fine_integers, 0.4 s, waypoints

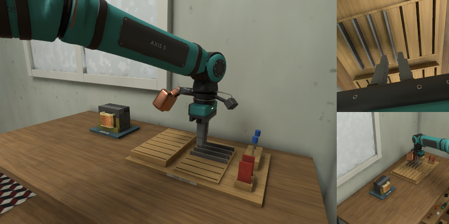R 577 -552 73, 0 1 -100, -92 40 0, 20. Camera -12 -509 324, 96 10 -27, 11 -99 1
57677,-55200,7350,-17205,26222,112,2001

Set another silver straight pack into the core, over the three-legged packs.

56478,-57226,5404,-17140,26344,27,2001
